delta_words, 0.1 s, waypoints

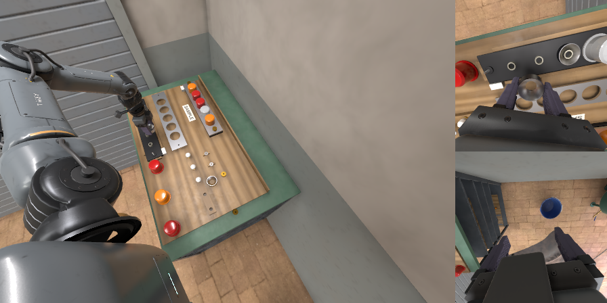R 358 565 -228, 0 100 0, 57 0 -82, 94. L -406 725 540, 0 100 0, -6 0 100, 49. Base. Head 55 61. Camera 831, 0 87 48, 100 0 0

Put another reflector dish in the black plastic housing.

R right 0 L left 16 away 4 tipaway 0 close 4 B500500501 E497500
